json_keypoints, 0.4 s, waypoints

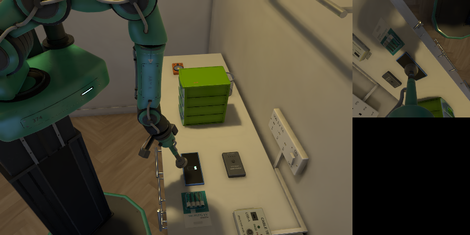R 324 289 874, 24 25 -94, -96 -11 -27, 40. Camera 659 -143 1610, -46 56 -69, 77 63 -1
{"arm": {"points": [295.5, 258.4, 986.8, 352.7, 291.9, 882.4, 295.3, 285.3, 866.1]}}

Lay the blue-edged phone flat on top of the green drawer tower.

{"arm": {"points": [293.5, 275.3, 959.3, 349.6, 308.6, 854.2, 291.5, 305.9, 839.5]}}
